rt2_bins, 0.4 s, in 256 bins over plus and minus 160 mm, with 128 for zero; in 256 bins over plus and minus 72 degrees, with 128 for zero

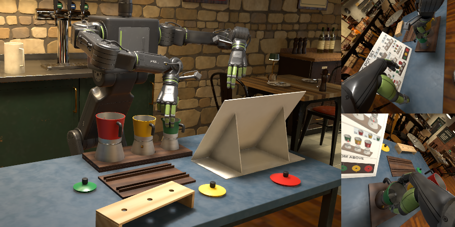R 467 -69 123, 1 1 -100, 69 -72 0, 59, tips 14 10 125, 24 83 125, 6 83 125, -10 41 58, -21 40 53. L 471 249 250, -1 0 -100, -64 77 1, 86, tips 15 4 124, 24 -97 125, 6 -97 125, -10 -40 66, -21 -39 59. Base. Camera 1649 -1082 567, -74 63 -26, 64 77 6

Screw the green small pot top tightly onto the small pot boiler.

0 128 128 128 128 128 128 139 127 119 130 128 132 129 128 132 129 127 130 127 128 129 127 128 128 128 128 128 128 28 128 128 128 128 128 128 128 128 128 128 128 128 128 128 128 128 128 128
